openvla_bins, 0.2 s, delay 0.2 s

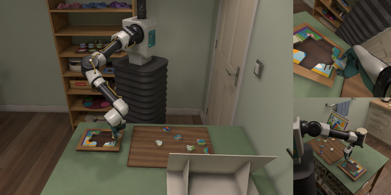R -174 213 1322, 1 86 52, 6 -52 85, 24, tips 15 19 124, 15 73 126, 7 44 67, -10 42 59, -22 40 54. Base. Camera 898, -1 -88 -48

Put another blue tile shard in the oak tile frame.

105 137 128 127 118 123 24 128 128 128 128 128 128 128 128 128 128 128 128 128 128 128 128 128 128
